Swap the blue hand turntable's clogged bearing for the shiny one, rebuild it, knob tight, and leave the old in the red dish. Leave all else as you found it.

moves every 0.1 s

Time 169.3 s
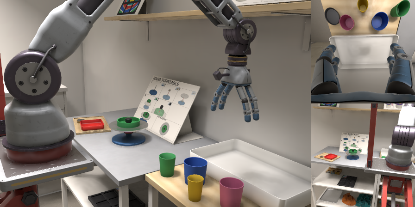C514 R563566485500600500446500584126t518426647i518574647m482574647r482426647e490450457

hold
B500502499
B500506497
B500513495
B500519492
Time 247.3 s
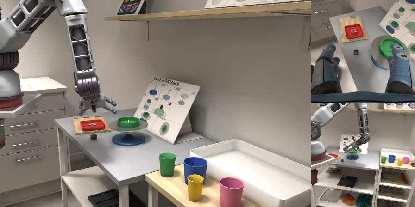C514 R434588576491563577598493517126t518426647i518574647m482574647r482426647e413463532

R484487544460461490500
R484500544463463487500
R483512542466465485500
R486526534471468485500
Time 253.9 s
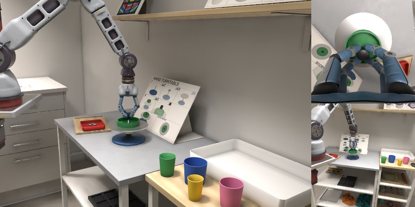C514 R467600596500600500400500491008t518487646i518512646m482511646r482488646e414461581

R499512501
R500514500
R500513500t500503499
R500509500500503500500
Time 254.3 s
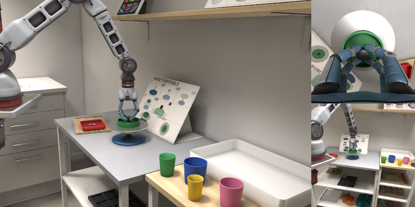C514 R467605596500600500400500491008t519488646i518512646m482511646r482488646e416464582

R500504500500507500500
R500501500500514500500
R500501500500522500500
R500501500500536500500
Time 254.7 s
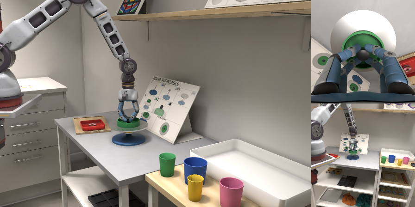C514 R467605596500600500401500515008t519488646i518512646m482511646r482489646e417464582

R500501500500550500500
R500501500500559500500
R500501500500562500500
R500501500500563500500
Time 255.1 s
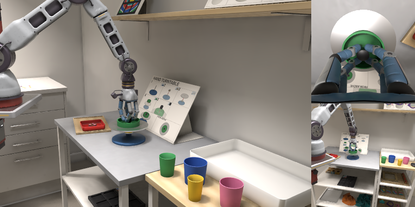C514 R467605596500600500442500582008t519488646i518511646m482511646r482489646e417464582

R500501500500563500500
R500501500500563500500
R500501500500563500500
R500501500500563500500
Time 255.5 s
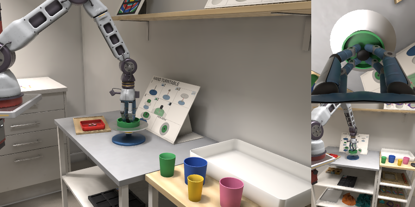C514 R467605596500600500525500597008t519488646i518511646m482511646r482489646e417465582

R500501500500563500500
R500501500500563500500
R500501500500563500500
R500501500500563500500
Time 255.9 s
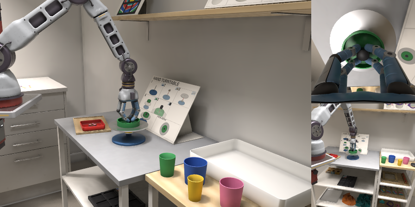C514 R467605596500600500590500543008t519488646i518511646m482511646r482489646e417465582

R500501500500563500500
R500501500500563500500
R500501500500563500500
R500501500500563500500
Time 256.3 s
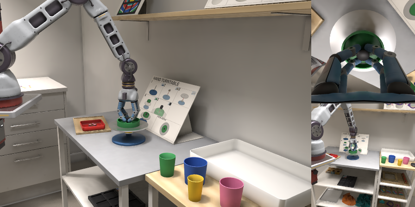C514 R467606596500600500591500459008t519488646i518511646m482511646r482489646e417465582

R499501500500563500500
R499501500500563499500
R500501500499563500500
R500501500500563500500
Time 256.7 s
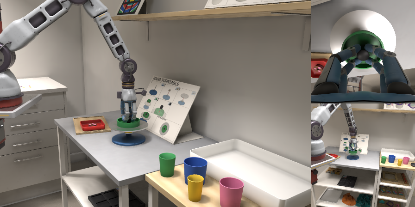C514 R467606596500600500528500404008t519488646i518511646m482512646r482489646e417465582

R500501500500563500500
R499500500500563499500
R500501500499563500500
R500501500500563500500
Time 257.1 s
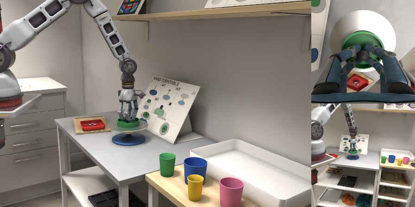C514 R467606596500600500444500417008t519488646i518511646m482512646r482489646e417465582

R500501500500563500500
R499500500500548500500
R500501500500525500500
hold
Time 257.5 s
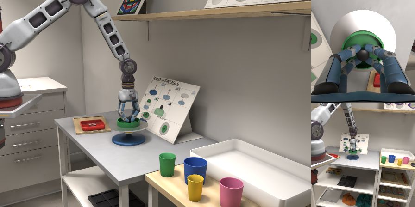C514 R467606596500600500409500458008t519488646i518511646m482511646r482489646e417465582

hold
Ri500499500r500502499
Rt500501500m500498500r500501500
Rt500499500i500500499m500501500r500500501
Ri500501500r500499500
Rt500499500m500501500
Rt500499500i500501500m500501500r500499499
R500500500t500498500i500502500m500502500r500498500
Rt500494500i500507500m500506500r500493500
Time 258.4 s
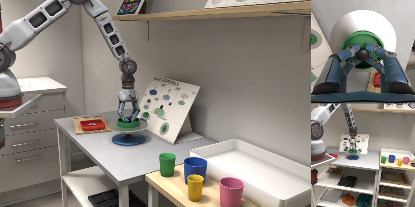C514 R467606596500600500409500458011t519486646i518513646m482513646r482487646e417465582

Ri500508500m500506500r500491500
Ri500505500r500494500
hold
R500500500500492500500i500501501m500501501r500500501
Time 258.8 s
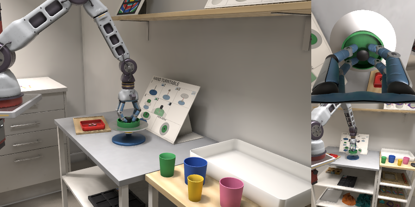C514 R467606596500600500409500458023t519480646i518519646m482519646r482480646e417465582

R500500500500478500500
R500500500500462500500m500501500
R500500500500449500500
R500500500500441500500
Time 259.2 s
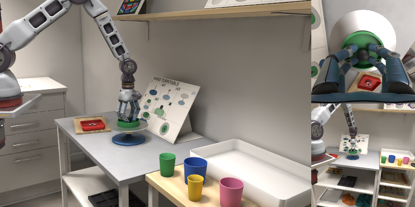C514 R467606596500600500438500422024t519480646i518520647m482520646r482480647e417465582

R501500500500438500500
R501500500500437500500
R500500500500437500500
R500500500500438500500
